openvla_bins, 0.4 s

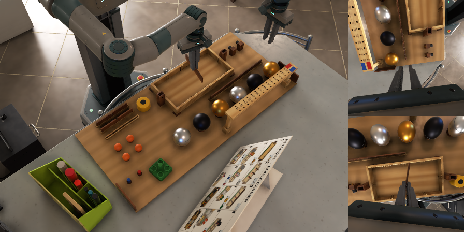R 85 -210 1499, 4 57 82, -91 36 -21, 4. L 401 -330 1505, 0 52 85, -65 -65 40, 20. Base. Camera 2181, 0 -53 -85

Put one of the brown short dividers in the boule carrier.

164 109 153 125 106 93 0 128 128 128 128 128 128 39 128 128 128
